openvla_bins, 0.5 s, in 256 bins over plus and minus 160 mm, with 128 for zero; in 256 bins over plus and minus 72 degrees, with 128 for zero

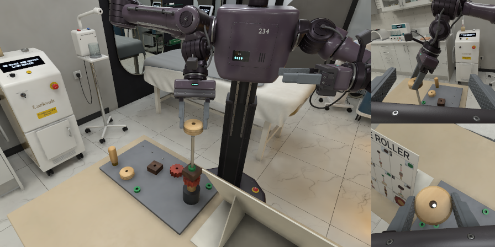R 22 3 598, -4 100 -4, -100 -4 4, 53. L 249 -122 539, -95 -11 29, 30 -33 89, 110. Base. Camera 1448, 1 -84 -54

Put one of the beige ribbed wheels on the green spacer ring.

128 150 142 128 128 128 99 128 128 128 128 128 128 255 128 128 128
